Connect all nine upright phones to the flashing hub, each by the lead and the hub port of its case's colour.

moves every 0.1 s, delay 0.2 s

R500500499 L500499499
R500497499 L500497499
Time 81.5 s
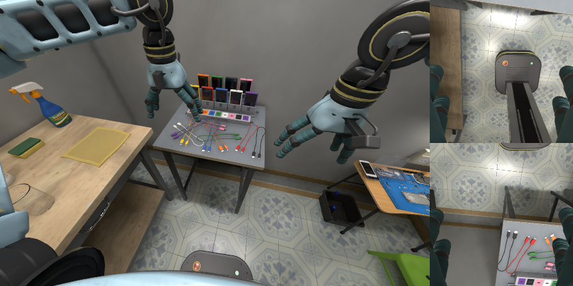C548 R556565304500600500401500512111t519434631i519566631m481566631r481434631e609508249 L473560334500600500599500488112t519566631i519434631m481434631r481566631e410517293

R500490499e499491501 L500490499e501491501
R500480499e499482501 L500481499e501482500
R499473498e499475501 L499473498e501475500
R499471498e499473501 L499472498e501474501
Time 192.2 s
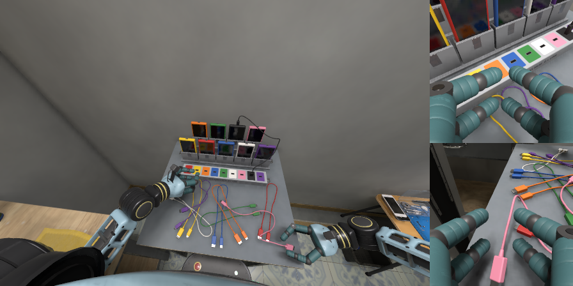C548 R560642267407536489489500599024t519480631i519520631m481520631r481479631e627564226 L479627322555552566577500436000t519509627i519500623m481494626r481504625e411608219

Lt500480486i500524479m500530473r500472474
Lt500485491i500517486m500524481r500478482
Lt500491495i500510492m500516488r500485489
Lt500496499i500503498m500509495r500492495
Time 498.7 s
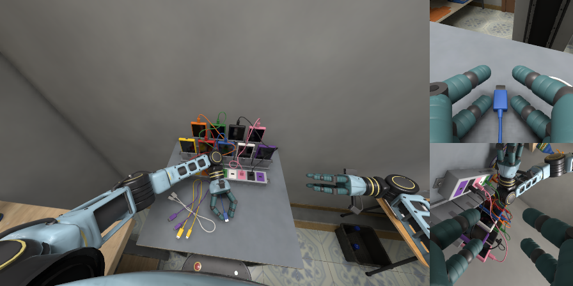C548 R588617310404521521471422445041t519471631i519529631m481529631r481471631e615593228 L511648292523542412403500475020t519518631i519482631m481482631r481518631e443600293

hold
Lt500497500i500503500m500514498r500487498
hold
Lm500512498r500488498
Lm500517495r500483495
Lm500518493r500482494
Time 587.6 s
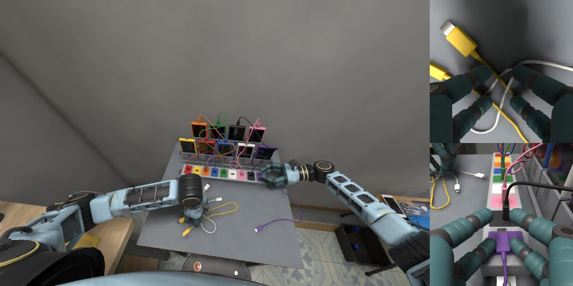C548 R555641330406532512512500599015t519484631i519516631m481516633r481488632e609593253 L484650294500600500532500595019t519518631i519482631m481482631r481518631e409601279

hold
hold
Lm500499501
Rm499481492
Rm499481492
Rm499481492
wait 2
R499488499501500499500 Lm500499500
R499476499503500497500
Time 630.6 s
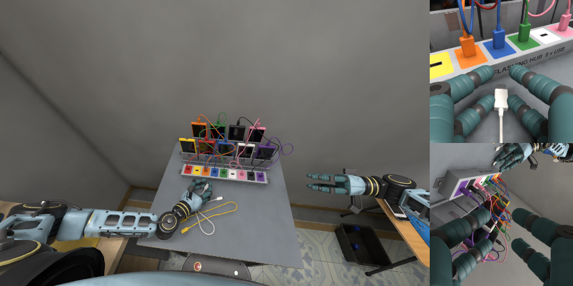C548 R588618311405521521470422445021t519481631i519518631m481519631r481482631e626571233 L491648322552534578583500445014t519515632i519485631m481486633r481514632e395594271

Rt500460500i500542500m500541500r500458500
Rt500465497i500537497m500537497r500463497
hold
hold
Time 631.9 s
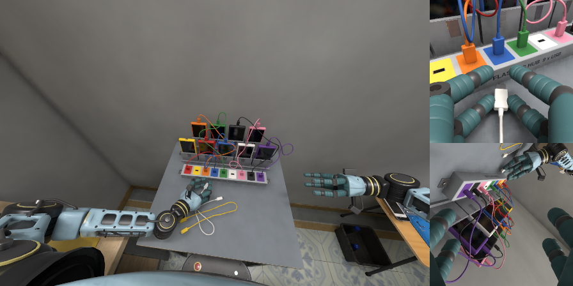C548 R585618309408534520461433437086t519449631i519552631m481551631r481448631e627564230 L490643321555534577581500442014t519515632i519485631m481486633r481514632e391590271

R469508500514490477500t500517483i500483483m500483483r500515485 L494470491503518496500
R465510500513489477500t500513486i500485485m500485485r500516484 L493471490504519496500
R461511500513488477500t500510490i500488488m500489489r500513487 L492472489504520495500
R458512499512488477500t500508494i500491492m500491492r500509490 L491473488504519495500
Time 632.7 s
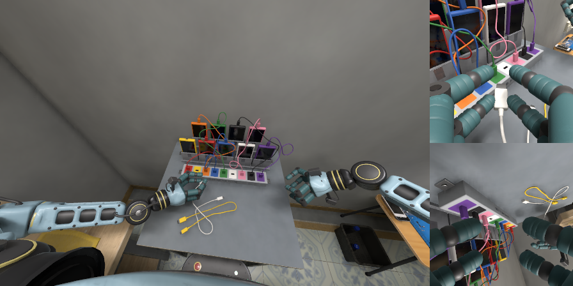C548 R563626309432572516457479412028t519479609i519523610m481523610r481476610e627566233 L487624314583523551553499415014t519515632i519485631m481486633r481514632e379570264

R455514497508485479500t500503500i500495500m500495500r500505500 L497494493501503499500
R455514497507485479500t500501500i500499500m500499500r500501500
R454515496506484479500t500505496i500492495m500492495r500508495
R455516496505484479500t500501500i500498500m500498500r500503500
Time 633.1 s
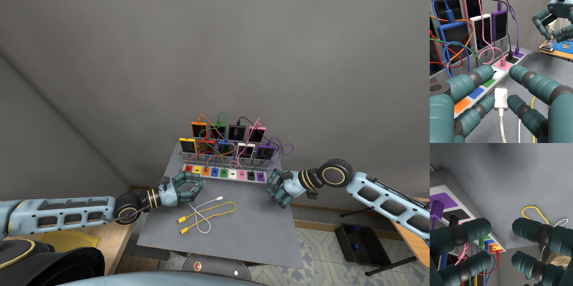C548 R548632308449585513470496405014t519485609i519516609m481516609r481483609e622578243 L485620311587521545546500411014t519515632i519485631m481486633r481514632e378566262

R455516495504483480500t500505497i500493496m500493496r500507496
R455516494503483480500t500499502i500502502m500502502r500499502
R455516492502482480500m500502502
R456517491501481479500
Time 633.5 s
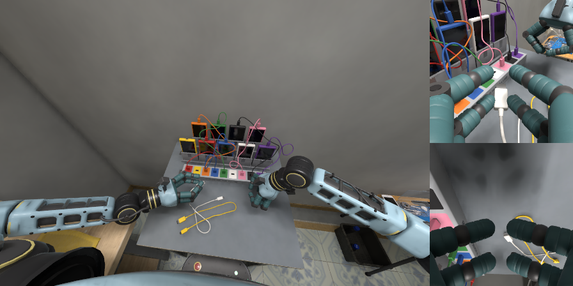C548 R533638307468594509489506401006t519488607i519511607m481511607r481488607e610589258 L485620310587521545546500411014t519515632i519485631m481486633r481514632e378566262

R458518490500480479500
R460520490499481480500
R463522490498482481500
R468522491498485485500
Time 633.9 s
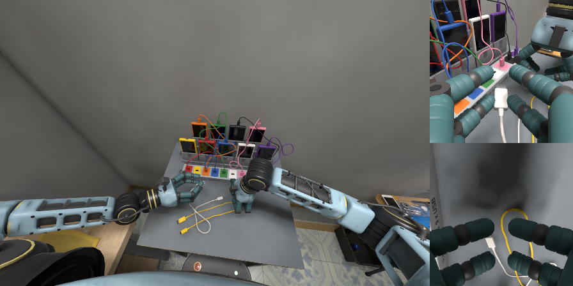C548 R519644304490599505513507401011t519487609i519514609m481514609r481486609e592594272 L485620310587521545546500411014t519515632i519485631m481486633r481514632e378566262

R476521492498489489500
R485516494499493494500
R493509496
hold
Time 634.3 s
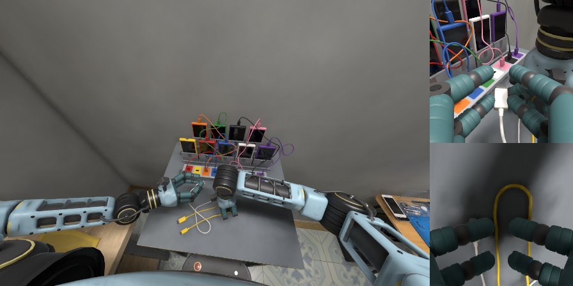C548 R509651302506600502530500405011t519487609i519514609m481514609r481486609e578596278 L485620310587521545546500411014t519515632i519485631m481486633r481514632e379566262

hold
hold
hold
hold
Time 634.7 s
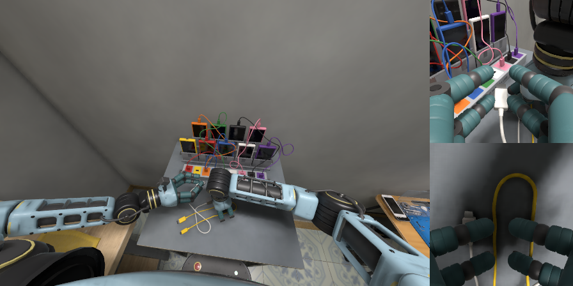C548 R508653301508600502532499405011t519487609i519514609m481514609r481486609e577596278 L485620310587521545546500411014t519515632i519485631m481486633r481514632e378566262

hold
R502500499 L502499499
hold
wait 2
R501499499
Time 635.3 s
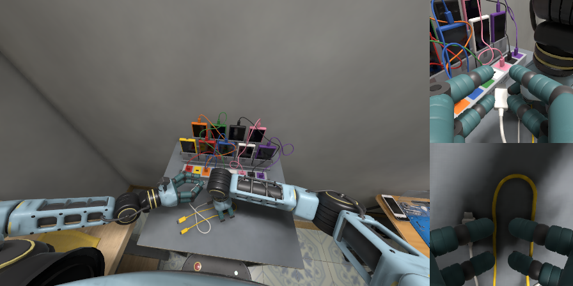C548 R508653301507600502532499405011t519487609i519514609m481514609r481486609e577596278 L485620310587521545546500411014t519515632i519485631m481486633r481514632e378567262

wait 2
R501500500
R502502502
R502504503
R503505504500501501500
R503505504
R502505503
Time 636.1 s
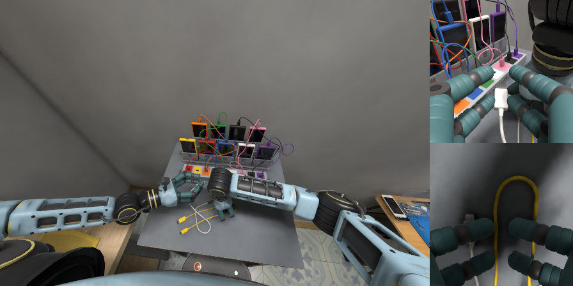C548 R509654302507600502532499405011t519487609i519514609m481514609r481486609e578596278 L485620310587521545546500411014t519515632i519485631m481486633r481514632e378567262

R502505502
R501505500
R501505500
R501505499
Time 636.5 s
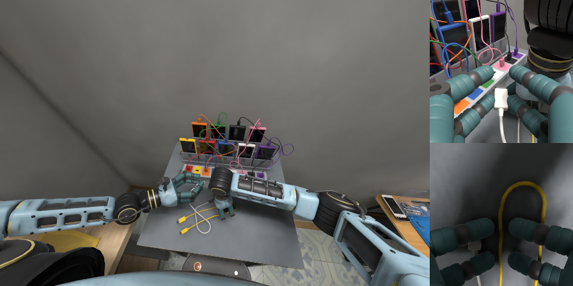C548 R509656303507600502531499405011t519487609i519514609m481514609r481486609e578597278 L485620310587521545546500411014t519515632i519485631m481486633r481514632e378567262

R500505499
R501504499
R501499499
hold
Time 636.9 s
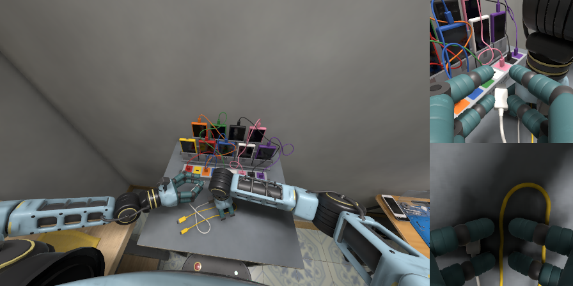C548 R509657304506600502531500405011t519487609i519514609m481514608r481486608e578597278 L485620310587521545546500411014t519515632i519485631m481486633r481514632e378567262

hold
Rm500501501r500499501
hold
Rr500500501
Rt500505500i500495500m500495500r500505500
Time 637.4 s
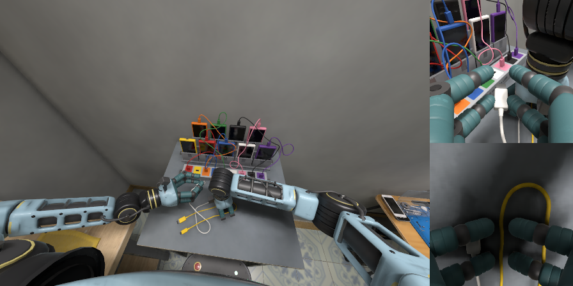C548 R509657303507600502531500405011t519487609i519514609m481514609r481486609e578597278 L485620310587521545546500411014t519515632i519485631m481486633r481514632e378567262

hold
Rt500505500m500495500r500505500
Rt500505500i500495500m500495500r500505500
Rt500505500i500495500m500495500r500505500
R500500499i500495500m500495500r500505500
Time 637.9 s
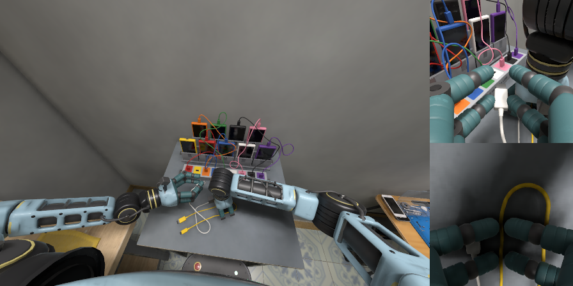C548 R509657303507600502531500405001t519492609i519510609m481509609r481491609e578597277 L485620310587521545546500411014t519515632i519485631m481486633r481514632e378567262

R500501499t500502498i500496497m500496497r500504497
Rt500509492i500487489m500487489r500513489
Rt500515485i500479477m500479478r500521478
Rt500518481i500476470m500476470r500524470
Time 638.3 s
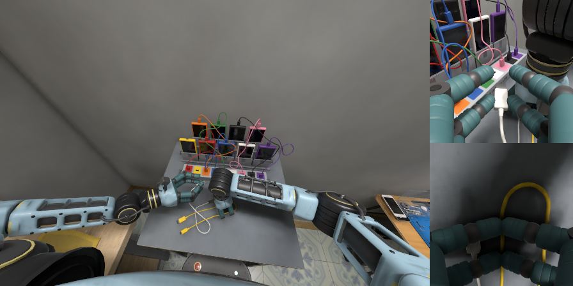C548 R509657304507600502531500405000t519495609i519506609m481506609r481494609e578597278 L485620310587521545546500411014t519515632i519485631m481486633r481514632e378567262

Rm500476470r500524470
Rt500516483
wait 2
R503496499
R507493500
R514489501501504500500
R521487501501509500500
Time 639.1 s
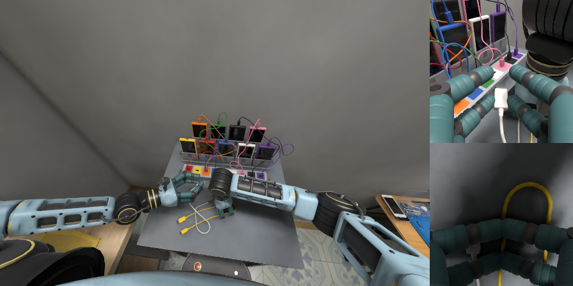C548 R509656303507600502531500405000t519497607i519505608m481505608r481495608e578597277 L485620310587521545546500411014t519515632i519485631m481486633r481514632e379567262

R526487501500515500500
R528489500500518501500
R529491499500521500500
R529493499500522500500
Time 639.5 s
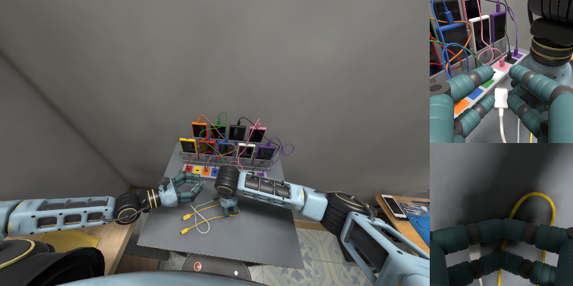C548 R516652304507600502520500402000t519497607i519505608m481505608r481495608e585596276 L485620310587521545546500411014t519515632i519485631m481486633r481514632e378567262

R529494499500522500500
R530495499500521500500
R531496499500521500500
R532497499500520499500
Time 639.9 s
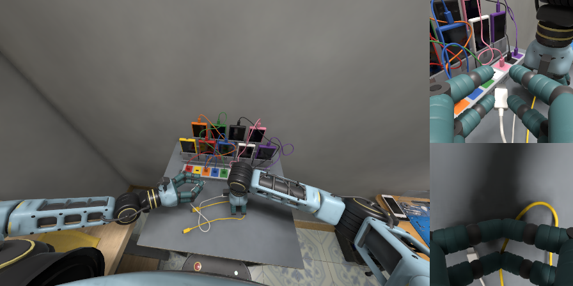C548 R525650304506600500495500400000t519497607i519505608m481505608r481495608e592595271 L485620310587521545546500411014t519515632i519485631m481486633r481514632e378567262

R532497499500518499500
R532498499500516499500
R528498499500512500500
R524499499500509500500
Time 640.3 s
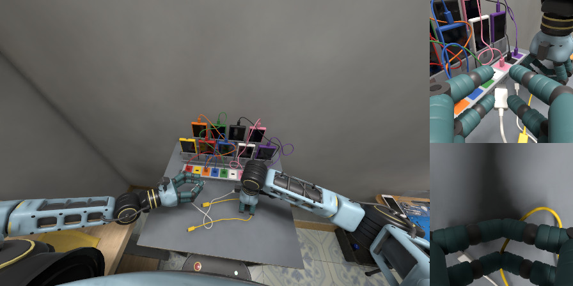C548 R536649304507600499473501404000t519497607i519505608m481505608r481495608e600594266 L485620310587521545546500411014t519515632i519485631m481486633r481514632e378567262

R515500499
hold
R502500499
hold
